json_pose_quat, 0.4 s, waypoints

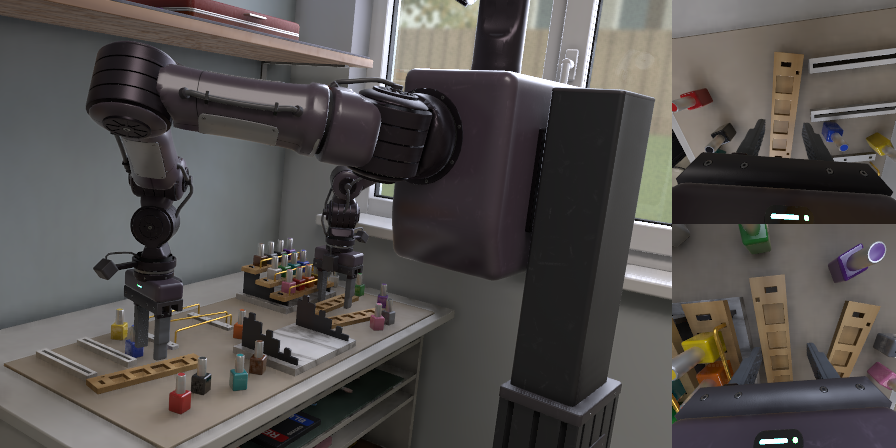R 531 -248 27, 0 0 -100, -99 -14 0, 64. L 464 293 57, 0 0 -100, 100 -7 0, 52. Base. Camera -401 857 470, 64 -75 -18, -74 -66 9
{"right": {"position": [0.531, -0.248, 0.027], "rotation": [0.000, -0.754, 0.657, -0.001], "gripper": 0.064}, "left": {"position": [0.464, 0.293, 0.057], "rotation": [0.000, 0.730, 0.684, 0.001], "gripper": 0.052}, "base": [0.000, 0.000, 0.000]}

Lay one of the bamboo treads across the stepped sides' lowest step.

{"right": {"position": [0.531, -0.247, 0.021], "rotation": [0.001, -0.754, 0.657, -0.001]}}
